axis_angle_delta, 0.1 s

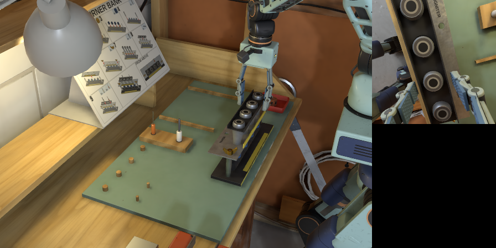R 353 20 174, 0 0 -100, 100 -1 0, 63. Base. Camera 55 1199 835, 34 -78 -53, -91 -41 2

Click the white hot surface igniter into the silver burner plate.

position: 0.2 0.1 2.3
base: 0.0 0.0 0.0
